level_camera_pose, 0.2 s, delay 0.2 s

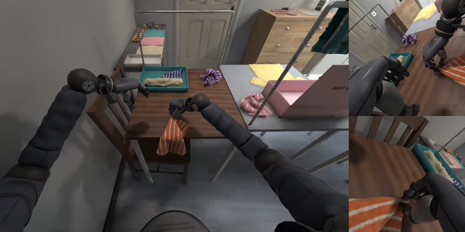R 0 535 489, -11 98 14, -65 -18 74, 0, tips 16 43 122, 21 57 125, 4 57 124, -13 59 121, -28 56 109. L -148 384 435, 18 97 19, -65 26 -71, 59, tips 15 -10 124, 21 -84 125, 4 -84 125, -13 -84 121, -27 -87 109. Base. Head -4 48. Camera 1346, 0 74 67, 100 0 0
R500634372489598514435482574000t500500500i500500500m500500500r500500500l500500500 L463596359518597519435526429059t500500500i500500500m500500500r500500500l500500500 B500500500 E500500

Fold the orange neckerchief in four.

R500634375487599511427483567000t501506498i500495498 L468601354517596524442529424057t500499500i500501500m500501500r501501500l500501500
